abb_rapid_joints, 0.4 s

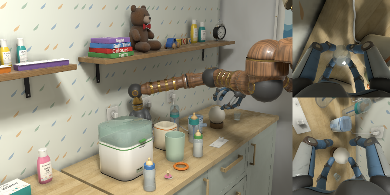R joints 66 65 -84 141 47 -83 105, 624 -173 1050, 62 25 -74, 67 -66 34, 77, tips 0 -48 178, 49 0 179, 0 49 179, -49 0 179. L joints -28 86 100 78 -83 -86 40, 785 312 897, -1 -15 -99, 3 -99 15, 53, tips 0 37 178, 36 0 179, 0 -36 179, -36 0 178. Torso joints 318. Base. Camera -605 1354 1561, 77 -59 -24, -61 -79 -2
T_ROB_R: MoveAbsJ [65.7,65.4,-84.4,141.5,46.5,-83.5,105.2], vmax, fine, tool0;
T_ROB_R: g_MoveTo 77.4;
T_ROB_R: Set_thumb [0.0,-48.4,178.5];
T_ROB_R: Set_index [48.9,0.0,178.8];
T_ROB_R: Set_middle [0.5,48.6,178.8];
T_ROB_R: Set_ring [-48.6,0.2,178.7];
T_ROB_L: MoveAbsJ [-28.0,85.9,99.8,78.2,-82.7,-86.4,40.1], vmax, fine, tool0;
T_ROB_L: g_MoveTo 53.4;
T_ROB_L: Set_thumb [0.0,36.6,178.3];
T_ROB_L: Set_index [36.3,0.1,178.9];
T_ROB_L: Set_middle [-0.1,-36.4,178.5];
T_ROB_L: Set_ring [-36.1,-0.2,177.9];
Set_torso [317.9];
Set_base [0.0,0.0,0.0];

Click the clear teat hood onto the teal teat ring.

T_ROB_R: MoveAbsJ [65.2,66.0,-83.1,141.6,47.7,-84.0,105.5], vmax, fine, tool0;
T_ROB_R: g_MoveTo 77.5;
T_ROB_R: Set_thumb [0.0,-48.7,178.4];
T_ROB_R: Set_index [49.6,-0.3,178.3];
T_ROB_R: Set_middle [0.4,49.1,178.7];
T_ROB_R: Set_ring [-48.4,-0.2,178.5];
T_ROB_L: MoveAbsJ [-33.6,93.6,97.1,97.2,-85.2,-87.1,59.6], vmax, fine, tool0;
T_ROB_L: g_MoveTo 38.2;
T_ROB_L: Set_thumb [0.0,12.6,166.6];
T_ROB_L: Set_index [0.0,0.2,158.3];
T_ROB_L: Set_middle [-0.1,0.0,158.9];
T_ROB_L: Set_ring [-3.1,-0.2,159.9];
Set_torso [309.2];
Set_base [-0.2,0.0,0.0];
